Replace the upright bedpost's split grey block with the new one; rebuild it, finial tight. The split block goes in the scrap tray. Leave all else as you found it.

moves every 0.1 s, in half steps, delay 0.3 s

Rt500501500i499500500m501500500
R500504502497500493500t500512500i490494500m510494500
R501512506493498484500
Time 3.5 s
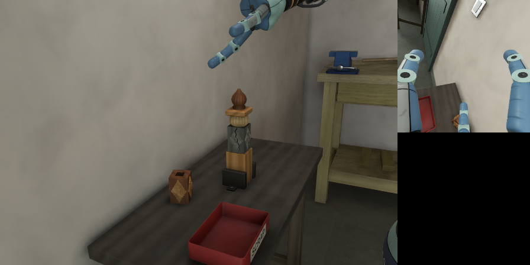C519 R505501404413532462459497591142t500418647i571541647m429541647e613454365

R501524515489500471500t500510499i491495499m509495499
R502534523486502456500t500507499i497498499m503498499
R507542536483506442500t500505500i496498500m504498500
R513550556483514431500t500498501i494496501m506496501
R521550569489524431500t500511502i476486500m524486500
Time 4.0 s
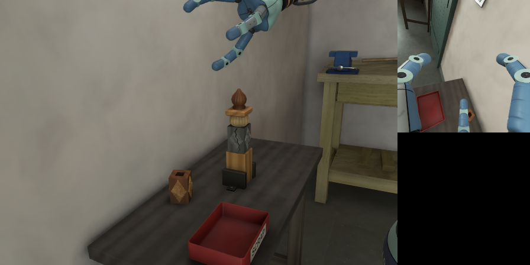C519 R506507407422547459460513591120t500432646i559534647m441534647e609454369

R526544576495530434500t500502500i499499500m501499500
R529538581500534437500t500511500i490495500m510495500
R528532585505536444500t500496499i511506499m489506499
R530526585508540449500t500496499
R531520588511542453500i509505499m491505499
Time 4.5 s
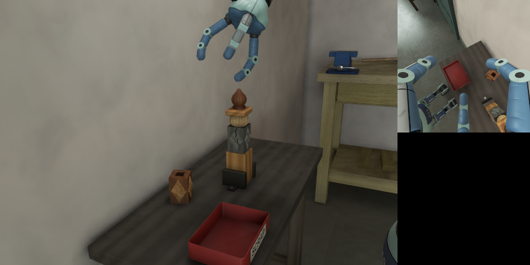C519 R513520426454582466499538593098t500440648i548528648m452528648e597454382

R533512588514542458500
R534506586518542461500
R531504580519540465500
R527500571520536473500
R518498553516526481500
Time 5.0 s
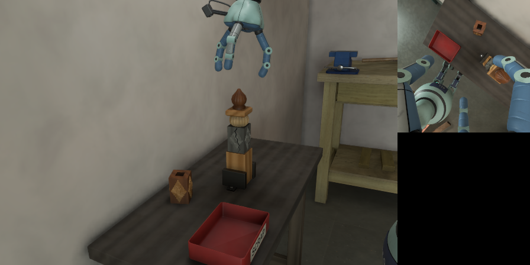C519 R524526453487599489552516584113t500436647i556532647m444532647e589456393

R513498535511518488500
R509500518507510493500
hold
hold
hold
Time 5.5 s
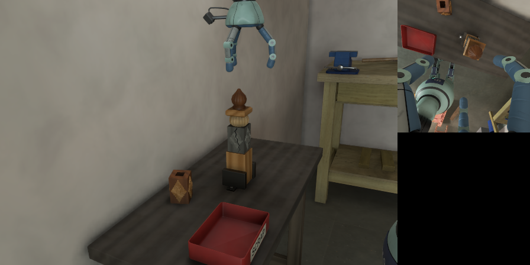C519 R529525464500600500568500573113t500436647i556532647m444532647e585458397

R498500502500502500500t500502500i499500500m501500500
R497506505500514500500t500515500i489494500m511494500
R496514509500528500500t500514500
R493526517500548500500t500509500i490494500m510494500
R491534523500568500500i490494500m510494500
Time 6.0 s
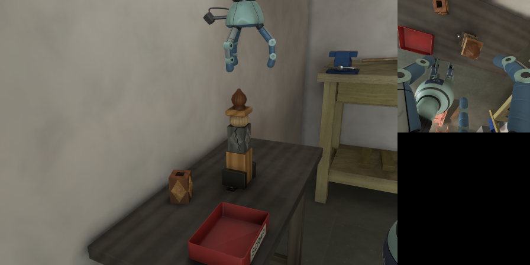C519 R529526464500600500571500570106t500440647i553531647m447531647e585458398

R491542525500584500500t500501500i490494500m510494500
R491546523502594500500t500504500i496498500m504498500
R493546517502598500500t500509500i496498500m504498500
R494544511502598500500t500504500i494497499m506497499
R497540505502588500500t500515497i478487494m522488494
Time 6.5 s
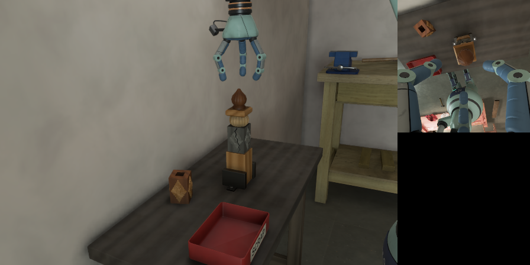C519 R526537471500600500600500501075t500451647i538522647m462522647e581461403

R500534502502576500500t500504499i495497499m505497499
R500524500500556500500t500501500i505503501m495503501
R500516500500536500500i511506503m489506503
R500508500500518500500t500498501
hold
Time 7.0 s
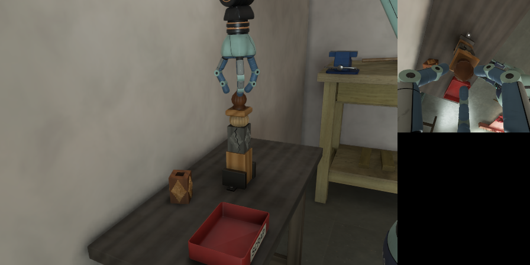C519 R526546472500600500579500439055t500461646i529517645m471517645e578462406

hold
R500508500t500506500i495497500m505497500
R500516500t500512500i489494500m510494500
R500518500t500512500m511494500
R500516500t500512500i489494500m511494500
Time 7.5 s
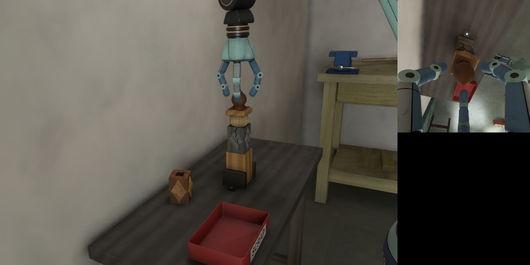C519 R526548472500600500574500433060t500462647i533519647m467519647e578463406

R500510500500498500500t500505499i493496498m507496498
R500504500502496500500t500512495i484491493m515491493
R500500500502494500500t500518492i477487487m522487488
R498498500500492500500t500514494i482489491m517491492
R500498500500492500500t500513495
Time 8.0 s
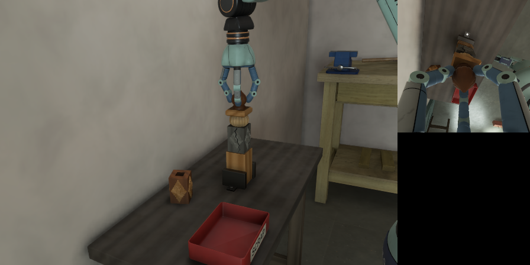C519 R526551472500600500575500434037t500474646i523513646m478513646e578463407

R500498500500488500500t500513494i482488491m518491491
R500498500500480500500t500516493i480487489m521489489
R500498500500470500500t500518492i477485487m523488488
R500498500500454500500t500519492i476485486m524487487
R500498500498438500500t500513495i483489492m517491492
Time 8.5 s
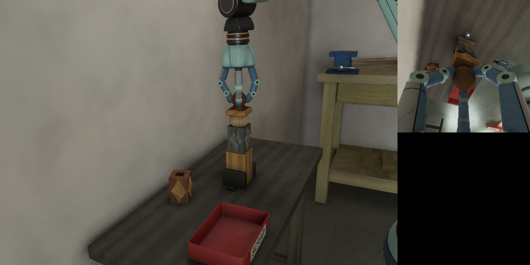C519 R526551472500600500582500443035t500475645i522513646m478512645e578463407

R500498500498420500500t500512495i484489492m517492492
R500498500500402500500
R500498500500394502500t500513494i483488491m518491491
R498498500498392500500t500515493i480487489m521490489
R498498500498392500500t500518492i477485487m523488488
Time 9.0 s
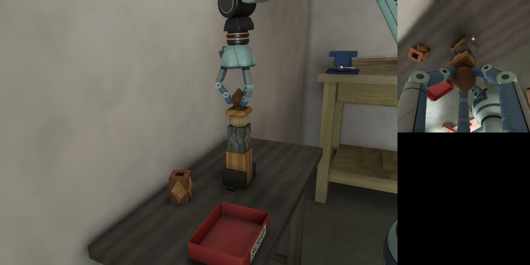C519 R526551472500600500600500506035t500475646i522513646m478512646e578463407

R500496500498392500500m524487487
R500496500500394500500t500518492
R498498500500394500500
R498496500498392500500
R498496500498392500500
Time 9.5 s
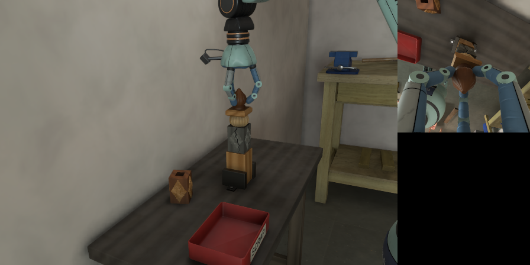C519 R526551472500600501538499593034t500475645i522513646m478512645e578463407

R498496500498390500500
R500496500498392500500
R500496500498392500500i478484487m525489487
R498496500498392500500
R498496500500392500500
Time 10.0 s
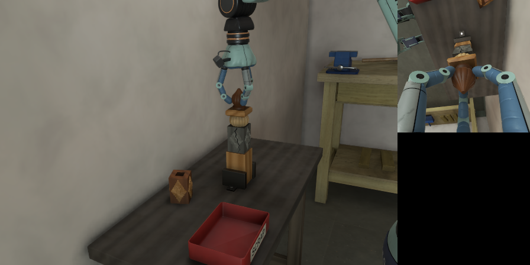C519 R526551472500600500440500580034t500475645i521513645m478512645e578463407

R498496500500392500500
R500496498498392500500
R500496500498392500500
R500496500500392500500
R500496498500392500500
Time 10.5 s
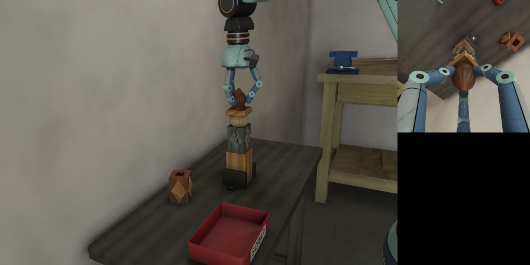C519 R526551472500600500401500490034t500475646i522512646m478512645e578463407

R500496498498392500500
R500496500498392500500
R500496500500392500500
R500496500500392500500t500519491i476486486m523488487
R500496500500392500500
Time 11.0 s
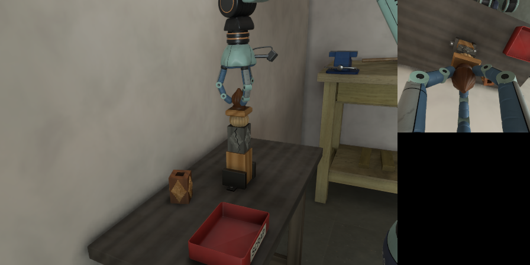C519 R526551472500600499448500414034t500475646i523512646m479513645e578463407

R500496500500398500500
R500496500500422500500
R500496500500450500500
R500496500500476500500t500516493i479487489m520490490
Rt500512495i484489492m516492493
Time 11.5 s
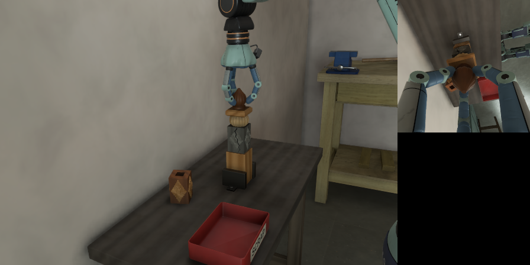C519 R526551472500600500538500407034t500475645i522513646m479513645e578463407

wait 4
R500494500
hold
hold
R500494500500502500500t500511496i486491493m513493494
R500494500500506500500t500504499i495497498m505498498
R500496500500508500500t500499500i501501500m499500500
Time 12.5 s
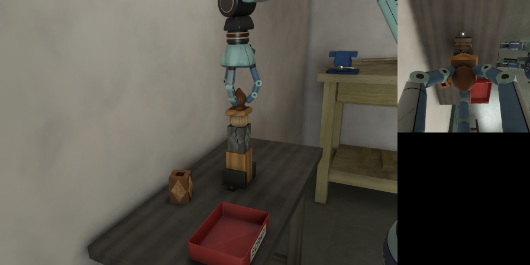C519 R526551472500600500547500412035t500475646i523513646m478513646e578463407

R500496500500512500500t500497500i502502500m497501500
R500496500500528500500t500495500i503502500m496502500
R500498500500548500500t500494500i504503500m494503500
R500500500500574500500
R500502500500594500500
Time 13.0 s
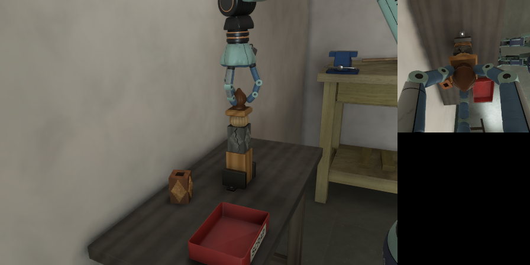C519 R526550472500600500535500406042t500471646i526514647m476515646e578463407

R500502500502600500500
R500500498502604498500
R500500498500604498500
R500500500500604500500
R500500502500604500500
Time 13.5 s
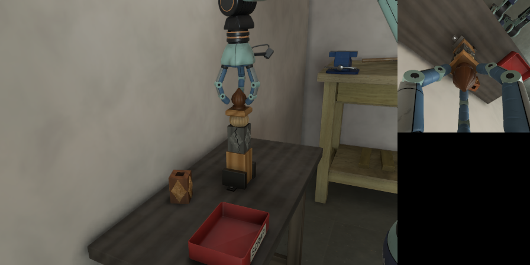C519 R526550472500600500452500412051t500467646i529517647m471517646e578463406

R500500500502604500500
R500502500502604500500
R500500500500604500500
R500500500500606500500
R500500500502602500500
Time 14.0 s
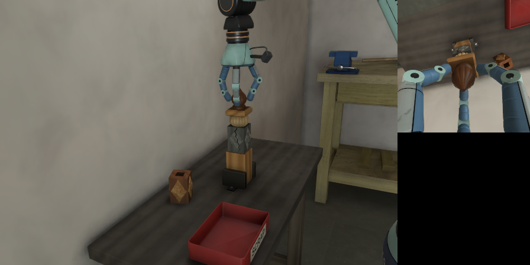C519 R526550472500600500400500502051t500467646i529517647m471517646e578463407

R500500500502604500500
R500500500500604500500
R500500500500604500500
R500500500502604500500
R500500500502604500500
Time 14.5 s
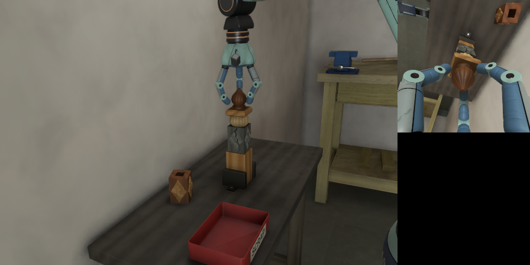C519 R526550472500600500439500579051t500467646i529517647m471517646e578463407

R500500500500604500500
R500500500500604500500
R500500500502604500500
R500500500502604500500
R500500500502604500500
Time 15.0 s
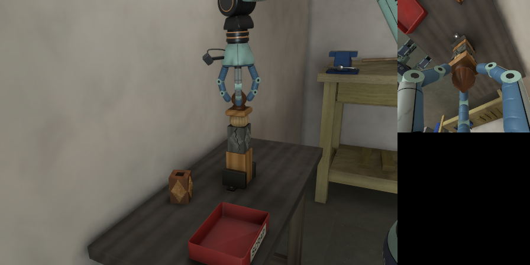C519 R526550472500600500533500594051t500467646i529517647m471517646e578463407

R500502500500604500500
R500500500500604500500
R500500500502604500500
R500500500502606500500t500505500i496498500m504497500
R500500500500604500500t500510500m509495500
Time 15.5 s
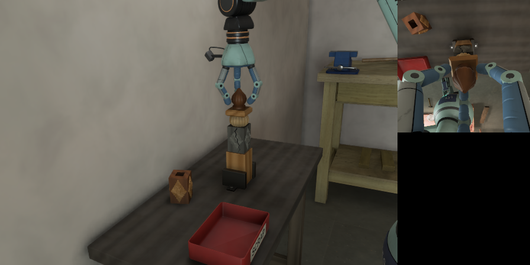C519 R526550472500600500597500524051t500467646i529517647m471517646e578463407

R500500500500598500500t500504500i496498500
R500500500500574498500t500504500i496498500m504498500
R500500500500542498500t500499500i496498500m499500500
Ri498499500
R500500500500500500500t500503499i495498498m506496498
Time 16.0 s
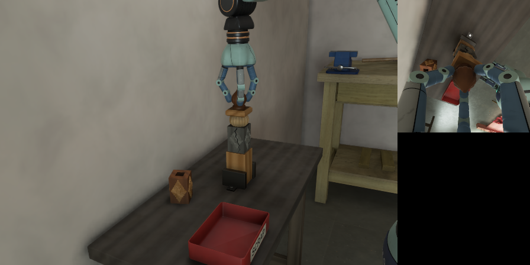C519 R526550472500600500579500439040t500473646i525514647m477514647e578463407

R500500500500492500500t500506498i492496497m509494497
R500500500500484500500t500505498i494497497m508495497
R500500500500464500500t500505498i493496497m508496497
R500498500500442502500t500506498i492495496m510495496
R500498500500420502500i491494497m511495496
